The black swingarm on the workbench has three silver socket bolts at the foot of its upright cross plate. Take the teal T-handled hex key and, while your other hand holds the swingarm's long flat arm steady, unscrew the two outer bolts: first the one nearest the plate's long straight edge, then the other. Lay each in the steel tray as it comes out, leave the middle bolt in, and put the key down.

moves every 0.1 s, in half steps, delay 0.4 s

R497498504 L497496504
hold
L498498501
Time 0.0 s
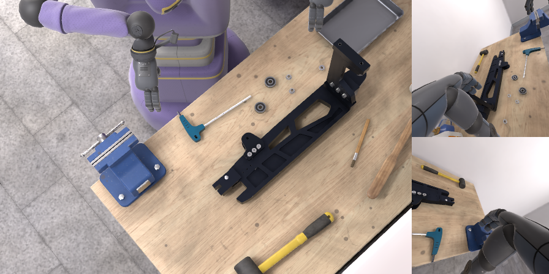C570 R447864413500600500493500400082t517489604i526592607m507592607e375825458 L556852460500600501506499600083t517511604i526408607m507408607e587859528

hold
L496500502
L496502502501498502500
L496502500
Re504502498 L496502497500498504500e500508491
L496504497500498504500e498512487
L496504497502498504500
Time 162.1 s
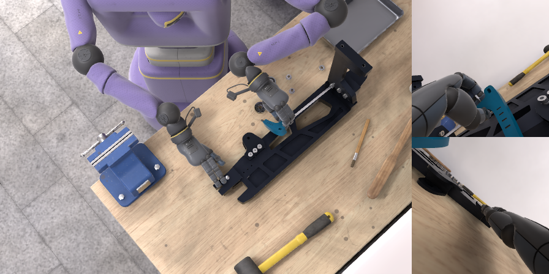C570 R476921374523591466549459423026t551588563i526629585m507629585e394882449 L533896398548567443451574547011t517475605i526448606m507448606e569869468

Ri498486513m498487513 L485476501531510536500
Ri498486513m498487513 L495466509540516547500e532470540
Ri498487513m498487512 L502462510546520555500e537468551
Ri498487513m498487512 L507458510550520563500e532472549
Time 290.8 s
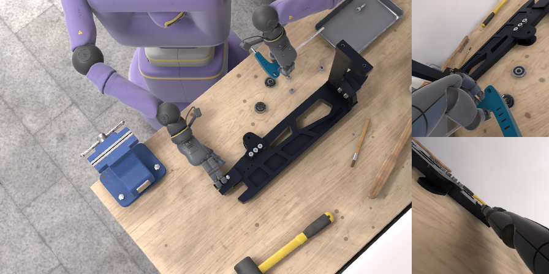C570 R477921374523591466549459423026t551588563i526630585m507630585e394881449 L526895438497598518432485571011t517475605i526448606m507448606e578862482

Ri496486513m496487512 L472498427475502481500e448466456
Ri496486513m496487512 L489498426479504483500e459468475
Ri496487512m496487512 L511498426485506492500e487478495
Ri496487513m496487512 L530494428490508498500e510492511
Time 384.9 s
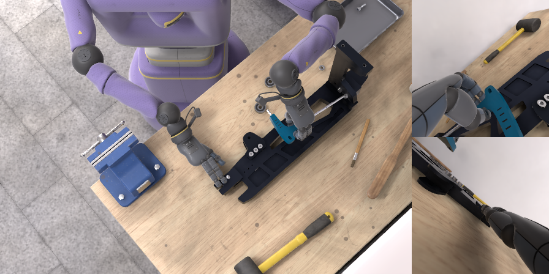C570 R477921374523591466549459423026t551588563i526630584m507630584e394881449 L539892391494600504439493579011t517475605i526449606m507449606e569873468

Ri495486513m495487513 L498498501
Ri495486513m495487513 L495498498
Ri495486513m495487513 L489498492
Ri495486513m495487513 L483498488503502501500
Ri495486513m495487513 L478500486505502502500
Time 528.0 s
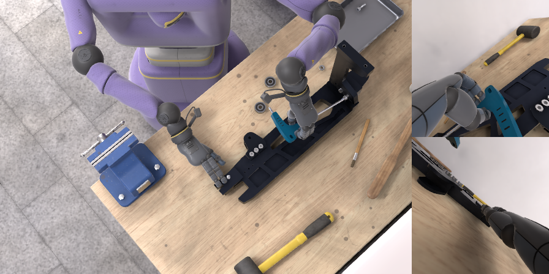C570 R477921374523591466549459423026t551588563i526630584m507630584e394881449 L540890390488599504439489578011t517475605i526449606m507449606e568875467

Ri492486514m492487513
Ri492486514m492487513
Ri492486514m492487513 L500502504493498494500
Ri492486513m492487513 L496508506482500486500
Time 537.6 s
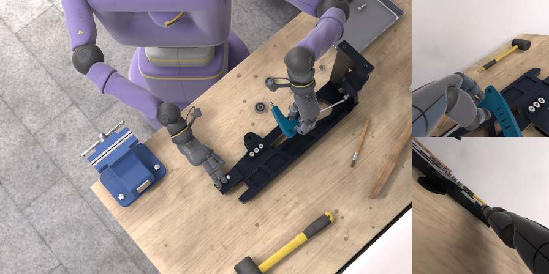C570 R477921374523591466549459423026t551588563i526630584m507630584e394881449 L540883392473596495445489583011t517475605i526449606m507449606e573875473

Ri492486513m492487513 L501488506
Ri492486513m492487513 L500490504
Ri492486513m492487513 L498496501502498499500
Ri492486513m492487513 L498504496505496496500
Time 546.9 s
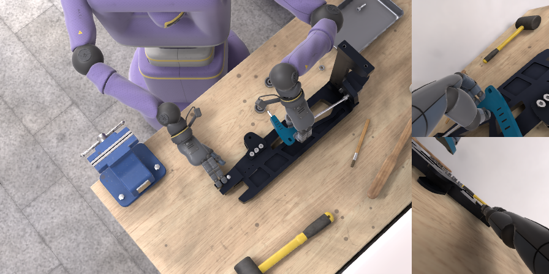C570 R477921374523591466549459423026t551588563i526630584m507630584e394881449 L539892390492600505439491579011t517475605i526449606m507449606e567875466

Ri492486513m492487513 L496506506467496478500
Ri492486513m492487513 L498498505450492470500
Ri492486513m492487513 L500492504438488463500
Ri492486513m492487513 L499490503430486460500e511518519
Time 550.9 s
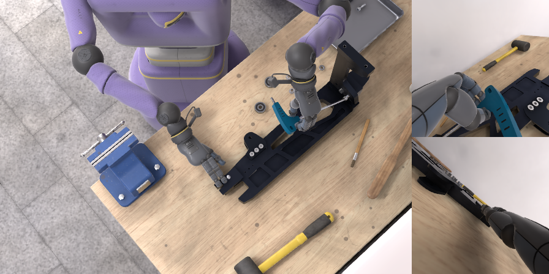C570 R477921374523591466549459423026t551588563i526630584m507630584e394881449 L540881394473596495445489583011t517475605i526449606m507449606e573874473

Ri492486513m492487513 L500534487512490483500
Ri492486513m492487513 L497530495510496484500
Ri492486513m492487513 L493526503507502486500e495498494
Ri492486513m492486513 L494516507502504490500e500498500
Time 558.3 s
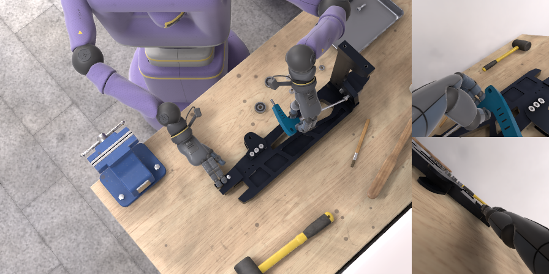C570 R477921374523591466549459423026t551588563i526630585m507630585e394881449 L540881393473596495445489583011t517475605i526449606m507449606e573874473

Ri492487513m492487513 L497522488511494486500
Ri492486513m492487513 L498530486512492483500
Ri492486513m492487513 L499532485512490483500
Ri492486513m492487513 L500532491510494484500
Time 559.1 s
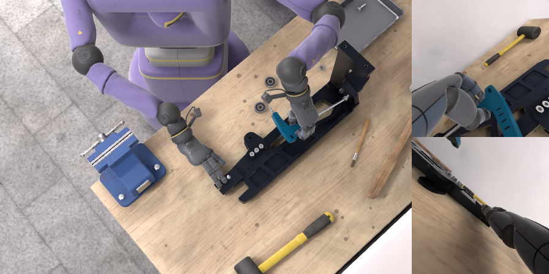C570 R477921374523591466549459423026t551588563i526630584m507630584e394881449 L540889390487599503439489578011t517475605i526449606m507449606e568874467

Ri492486513m492487513
Ri492486513m492487513
Ri492486513m492487513 L500502504494500496500
Ri492486513m492487513 L494508507482500486500
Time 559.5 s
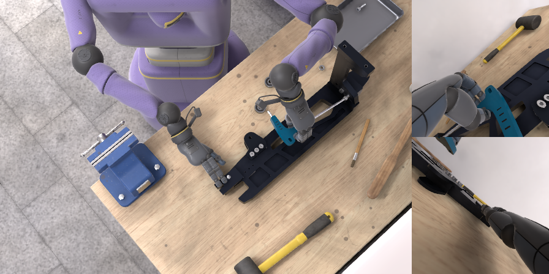C570 R477921374523591466549459423026t551588563i526630584m507630584e394881449 L540892390493600506439491579011t517475605i526449606m507449606e567875466

Ri492486513m492487513 L495508509466496476500
Ri492486513m492487513 L497500508450492470500
Ri492486514m492487513 L500492504439488465500
Ri492486514m492487513 L501490502430484460500e511518519
Ri492486514m492487513 L501490502430484460500
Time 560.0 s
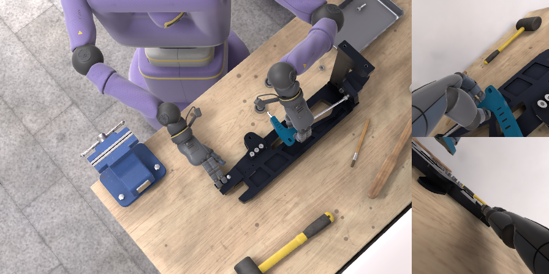C570 R477921374523591466549459423026t551588563i526630584m507630584e394881449 L539894390502600493439507579011t517475605i526449606m507449606e569877469

Ri492486513m492487512 L500492500438484463500
Ri492487512m492487513 L498496501450486469500
Ri492487513m492488512 L496498502462490476500
Ri492486513m492487512 L496500502482494486500
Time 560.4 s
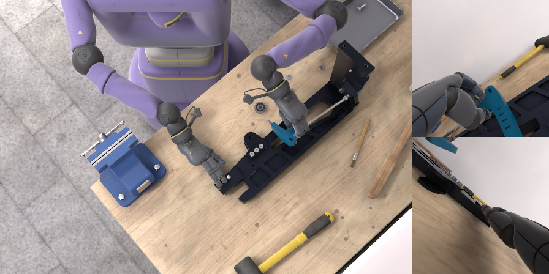C570 R477921374523591466549459423026t551588563i526630585m507630585e394881449 L540892390527585455439551561011t517475605i526449606m507449606e572881473

Ri492486513m492487513 L496506500502498495500
Ri492486513m492487513 L494506496511498499500
Ri492486513m492487512 L493502494508500503500
Ri492486513m492487512 L490498494
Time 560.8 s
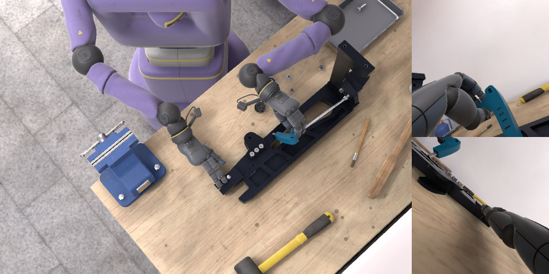C570 R477921374523591466549459423026t551588563i526630584m507630584e394881449 L540891389546559434448579534011t517475605i526449606m507449606e570886472

Ri492486513m492487512 L490494498499500503500
Ri492486513m492487512 L488492499509504509500
Ri492486513m492487512 L487494500526512518500
Ri492486513m492487512 L486496502545518530500e509472505
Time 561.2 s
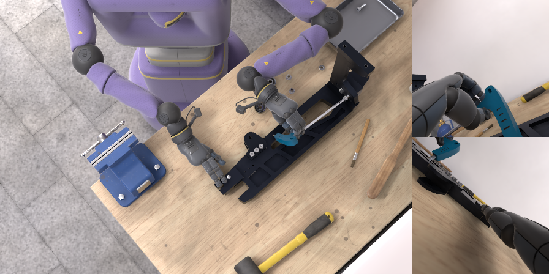C570 R477921374523591466549459423026t551588563i526630585m507630585e394881449 L539892388546562437448577537011t517475605i526449606m507449606e569886470

Ri492486513m492487512 L486496507557520537500e511466504
Ri492486513m492487512 L487494510564524541500e506466499
Ri492486513m492487512 L488494512569526543500
Ri492486513m492487513 L490492511567526543500
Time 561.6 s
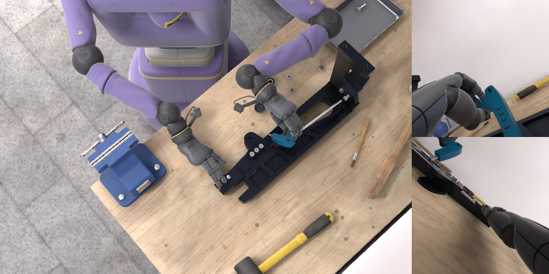C570 R477921374523591466549459423026t551588563i526629585m507629585e394881449 L537892388537574444444566550011t517475605i526449606m507449606e569883470

Ri492486513m492487513 L494488512551520538500
Ri492486513m492487513 L502486510531512527500
Ri492487513m492487512 L514476507510502522500
Ri492487513m492487512 L525466501494496520500
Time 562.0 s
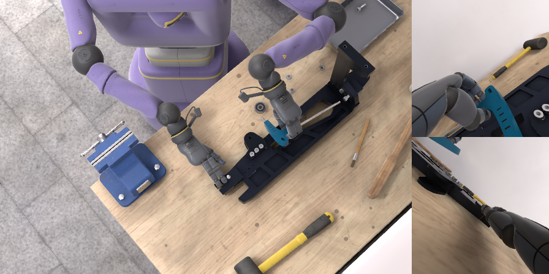C570 R477921374523591466549459423026t551588563i526629585m507629585e394881449 L534892391504598483443516580011t517475605i526449606m507449606e570877469

Ri492487513m492487512 L528462498490492520500
Ri492487513m492487512 L526468499491492518500
Ri492487513m492487512 L513480500494496510500
Ri492487513m492487512 L506492504
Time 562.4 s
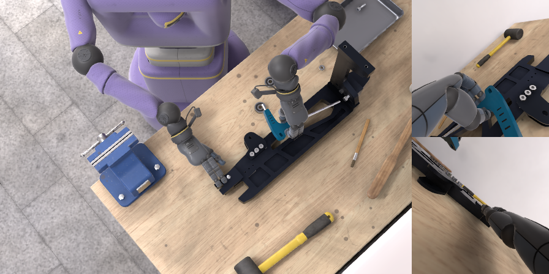C570 R477921374523591466549459423026t551588563i526630585m507630585e394881449 L535888393483599501448490585011t517475605i526449606m507449606e571875470

Ri492487513m492488512 L502498504
Ri492487513m492488512 L502496504
Ri492487513m492487512 L500492504
Ri492486513m492487513 L501490506
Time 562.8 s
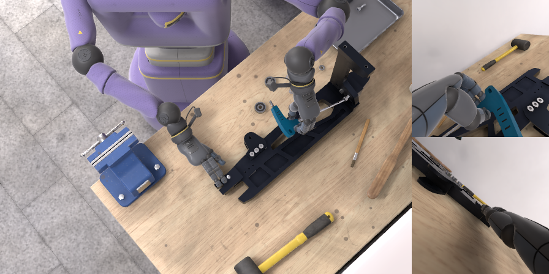C570 R477921374523591466549459423026t551588563i526630585m507630585e394881449 L540883392473596495446489583011t517475605i526449606m507449606e573874473

Ri492486513m492487513 L501490506
Ri492486513m492487512 L500490504
Ri492486513m492487512 L499496503501498497500
Ri492487513m492487512 L498504496505496496500
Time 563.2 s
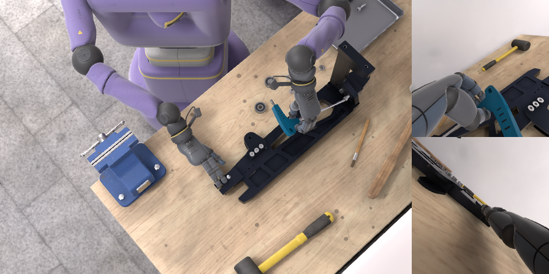C570 R477921374523591466549459423026t551588563i526630585m507630585e394881449 L540882393473596495446489583011t517475605i526449606m507449606e573874474

Ri492487513m492488512 L498516490508494489500
Ri492487513m492488512 L498526486513490485500
Ri492486513m492487513 L499532485514490482500
Ri492486513m492487513 L501534488512492483500
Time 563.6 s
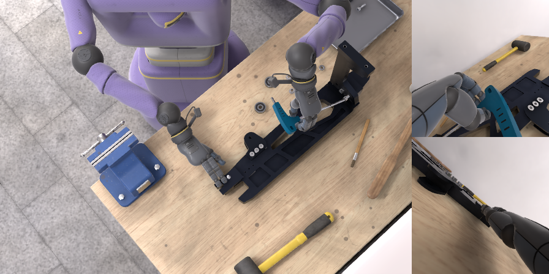C570 R477921374523591466549459423026t551588563i526630585m507630585e394881449 L540882393474597495445489583011t517475605i526449606m507449606e573874473

Ri492486513m492487513 L498532496510496484500
Ri492486513m492487513 L495528504508502485500
Ri492486513m492487513 L496516506504502489500
Ri492486513m492487513 L501506506
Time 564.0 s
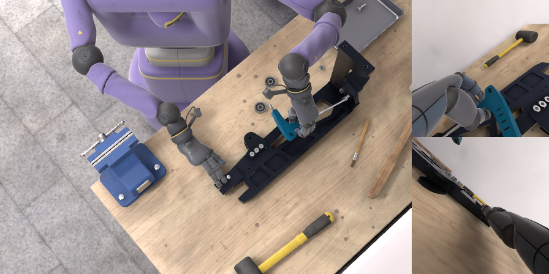C570 R477921374523591466549459423026t551588563i526630584m507630584e394881449 L540888390485599502439489579011t517475605i526449606m507449606e568875467

Ri492486513m492487513
Ri492486513m492487513
Ri492486513m492487513 L504500503
Ri492486513m492487513 L496500497
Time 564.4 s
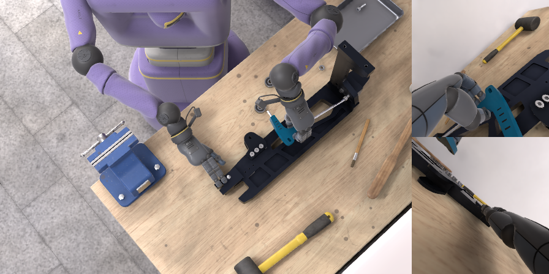C570 R477921374523591466549459423026t551588563i526630584m507630584e394881449 L539892390492600505439491579011t517475605i526449606m507449606e567876466

Ri492486513m492487513 L490496494501500502500
Ri492486513m492487513 L494476501493504512500e505494506
Ri492486513m492487513 L500458509484506523500e524490528
Ri492486513m492487513 L508454516482506526500
Ri492486513m492487513 L509462518486506522500
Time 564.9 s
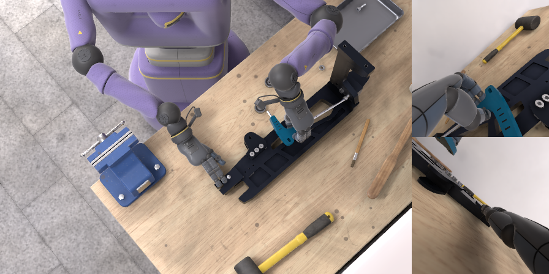C570 R477921374523591466549459423026t551588563i526630584m507630584e394881449 L539892389492600506439491579011t517475605i526449606m507449606e566876465

Ri492486513m492487513 L506476513493504512500
Ri492486513m492487513 L503490507
Ri492486513m492487513 L502496504
Ri492486513m492487513 L502496504
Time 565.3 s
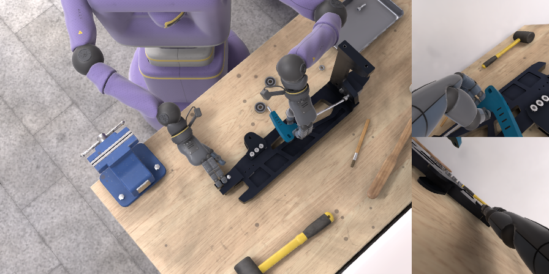C570 R477921374523591466549459423026t551588563i526630585m507630585e394881449 L539884392475597496444490583011t517475605i526449606m507449606e572874472

Ri492486513m492486513 L501492506
Ri492486513m492486513 L501488506
Ri492486513m492487513 L501488506
Ri492486513m492487512 L500490504
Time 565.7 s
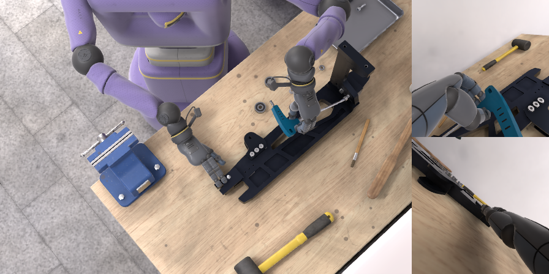C570 R477921374523591466549459423026t551588563i526630585m507630585e394881449 L540883393474596495445490583011t517475605i526449606m507449606e573874473

Ri492486513m492487512 L499496503502498499500
Ri492486513m492487512 L498504496505496496500
Ri492486513m492487512 L498516490508494489500
Ri492486513m492487512 L498526486513492485500
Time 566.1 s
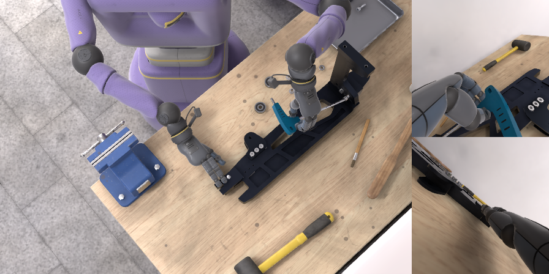C570 R477921374523591466549459423026t551588563i526629585m507629585e394881449 L540881394473596495445490583011t517475605i526449606m507449606e573873474

Ri492486513m492487512 L499532485512490483500
Ri492487513m492487512 L500534487512492483500
Ri492486513m492487512 L497532495510496484500
Ri492487513m492487512 L493526503507502486500
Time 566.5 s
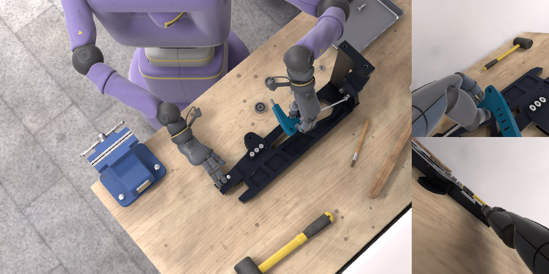C570 R477921374523591466549459423026t551588563i526629585m507629585e394881449 L540884392478598498443489581011t517475605i526449606m507449606e571874470

Ri492487513m492487512 L494516507504504489500
Ri492487513m492487512
Ri492487513m492487512
Ri492486513m492487513
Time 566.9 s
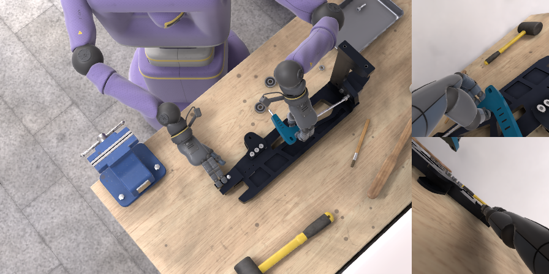C570 R477921374523591466549459423026t551588563i526630585m507630585e394881449 L540891390489599505438490578011t517475605i526449606m507449606e568875466

Ri492486513m492487513 L501500502499498498500
Ri492486513m492487513 L499506503494498492500
Ri492486513m492487513 L499514503486498485500
Ri492486513m492487513 L502510499474496479500
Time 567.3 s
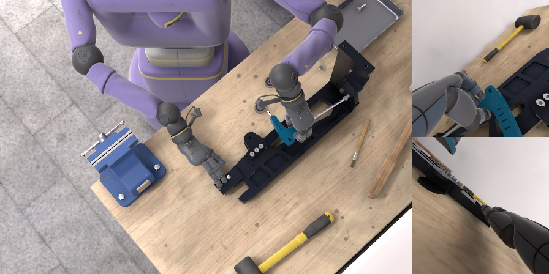C570 R477921374523591466549459423026t551588563i526630584m507630584e394881449 L539892390493600506439491579011t517475605i526449606m507449606e567875466

Ri492486513m492487513 L505502497464490475500
Ri492486513m492487513 L504498498457488470500
Ri492486513m492487513 L501500497456488468500
Ri492486513m492487513 L501502497460490468500
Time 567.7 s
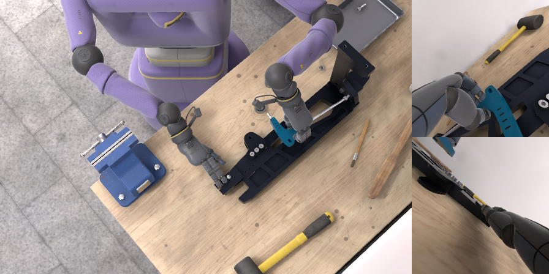C570 R477921374523591466549459423026t551588563i526630584m507630584e394881449 L540894389505600492437509577011t517475605i526449606m507449606e569877468

Ri492486514m492487513 L500502500464492471500
Ri492486514m492487513 L498502501474494477500
Ri492486514m492487513 L499500503482496484500e497504499
Ri492486513m492487513 L500498504
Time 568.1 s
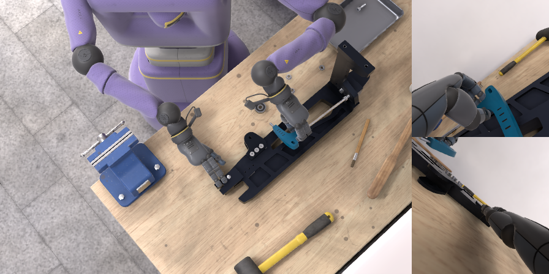C570 R477921374523591466549459423026t551588563i526630584m507630584e394881449 L541895388526591466437542565011t517475605i526449606m507449606e570880470

Ri492487513m492487512 L501496506
Ri492487513m492488512 L501498506
Ri492487513m492488512
Ri492487513m492488512
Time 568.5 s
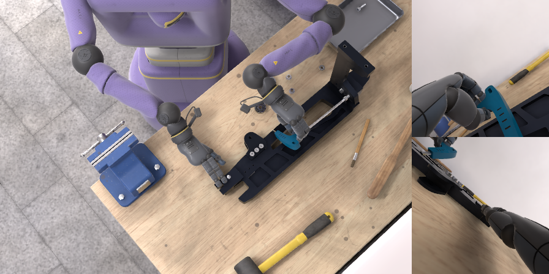C570 R477921374523591466549459423026t551588563i526630585m507630585e394881449 L541895388537581454441558556011t517475605i526449606m507449606e570882471

Ri492486513m492487512 L504498503
Ri492486513m492487512
Ri492486513m492487512 L504492503499500503500
Ri492487513m492487512 L502486504495500504500
Ri492487513m492487512 L501480506493500508500
Ri492487513m492487512 L499478507494502510500
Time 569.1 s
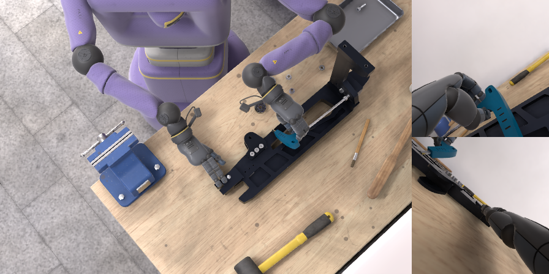C570 R477921374523591466550459423026t551588563i526630585m507630585e394881449 L541895388537581454441558556011t517475605i526449606m507449606e570882471

Ri492487513m492487512 L497484504
Ri492487513m492487512 L493492499499500503500
Ri492487513m492487512 L490496494
Ri492487513m492487512 L488496493
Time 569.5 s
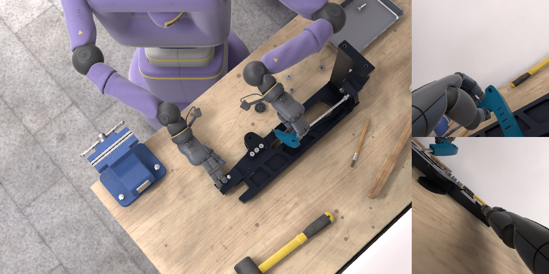C570 R477921374523591466549459423026t551588563i526630584m507630584e394881449 L541892389533581450439558554011t517475605i526449606m507449606e571881472

Ri492487513m492487512 L487494495
Ri492487513m492487512
Ri492487513m492487512
Ri492487513m492487513
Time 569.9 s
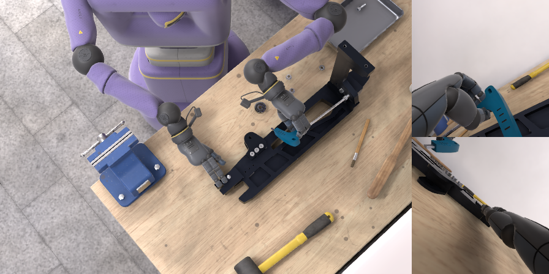C570 R477921374523591466549459423026t551588563i526630584m507630584e394881449 L541892388532581450438557553011t516475605i526449606m507449606e571881471

Ri492487513m492487513
Ri492486513m492487513 L501500502503502501500
Ri492486513m492487513 L502502504505502502500
Ri492486513m492487513 L504504503507500501500
Ri492486513m492487512 L505506502509500500500
